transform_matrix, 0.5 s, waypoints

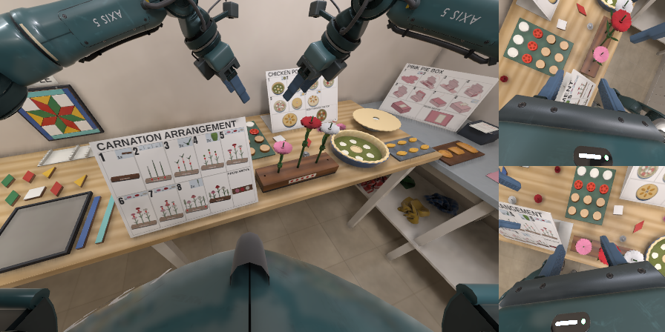R 556 -124 355, 37 35 -86, 69 -72 0, 66. L 554 32 353, 25 -43 -86, -87 -50 0, 66. Base. Head 0 46. Camera 110 0 533, 70 0 -72, 0 -100 0
right matrix: 0.622 0.692 0.366 0.556 0.597 -0.722 0.350 -0.124 0.507 0.001 -0.862 0.355; gripper: 0.066
left matrix: 0.433 -0.865 0.253 0.554 -0.748 -0.502 -0.434 0.032 0.502 -0.001 -0.865 0.353; gripper: 0.066
base: 0.000 0.000 0.000
head: 0.001 0.801

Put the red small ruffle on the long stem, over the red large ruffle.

right matrix: 0.622 0.692 0.366 0.556 0.597 -0.722 0.350 -0.124 0.506 0.001 -0.862 0.355
left matrix: 0.433 -0.865 0.252 0.554 -0.748 -0.501 -0.435 0.032 0.503 0.000 -0.865 0.353
base: 0.061 -0.014 0.248
